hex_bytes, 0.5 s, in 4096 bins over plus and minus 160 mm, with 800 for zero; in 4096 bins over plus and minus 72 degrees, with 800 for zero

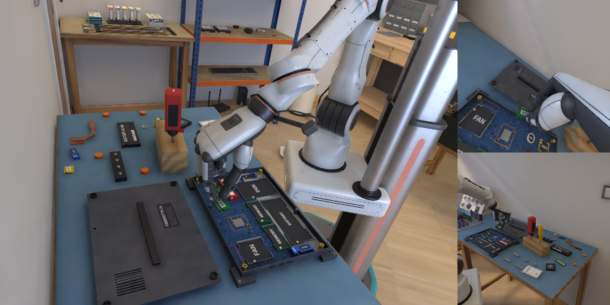R 34 450 558, -1 100 -1, -93 -1 -37, 0, tips 20 52 177, 23 76 179, 9 64 89, -14 60 79, -31 59 72. Base. Camera 1345, 7 52 85, 99 -13 0

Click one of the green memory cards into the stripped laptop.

B4337696F8068058A2FFF800800800800800800800800800800800800800800800800800800
